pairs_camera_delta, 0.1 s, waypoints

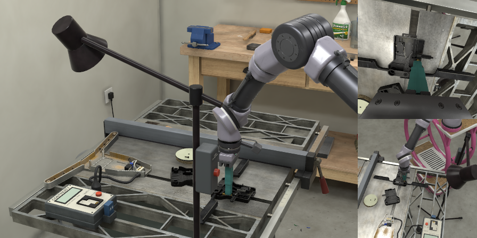R 151 217 1673, 2 92 39, -37 37 -85, 0. Camera 877, -2 -92 -39

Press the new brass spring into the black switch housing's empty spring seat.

position x=+0 y=+13 z=+5 rotation rx=-0.4 ry=+0.1 rz=-0.7
